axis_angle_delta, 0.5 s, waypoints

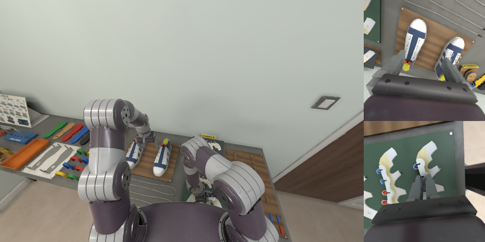R 238 -141 36, -5 -42 -91, -99 13 0, 14. L 455 215 250, 0 0 -100, 0 100 0, 94. Base. Camera 25 3 886, 72 1 -69, 2 -100 0

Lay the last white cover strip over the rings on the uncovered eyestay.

right position: 0.0 0.0 -1.1; rotation: 0.70 -0.69 0.18 0.1; gripper: 1.1
left position: 0.0 0.0 0.0; rotation: 0.56 -0.83 0.04 0.1
base: 0.0 0.0 0.0
